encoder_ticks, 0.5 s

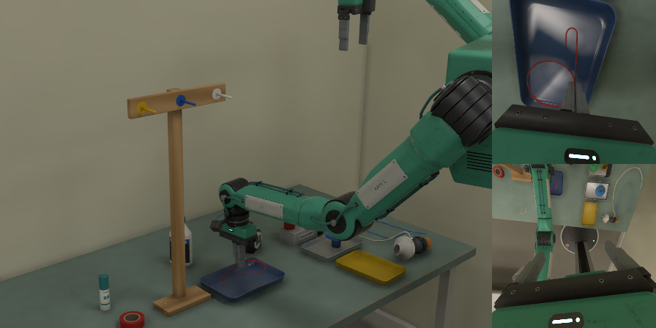R joints 127 18 -87 101 -52 96 -94, 425 10 669, 0 0 -100, 0 -100 0, 110. L joints 38 -7 -9 48 1 -91 85, 682 123 45, -7 -1 -100, 96 -27 -6, 1. Torso joints 772. Camera -249 1615 924, 50 -81 -32, -85 -52 1
3496,2251,1053,3197,1452,3143,978,110,2484,1967,1947,2598,2061,1015,3020,1,772

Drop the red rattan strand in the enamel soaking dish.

3496,2251,1053,3197,1452,3143,979,110,2490,1966,1949,2549,2060,1060,3018,0,772
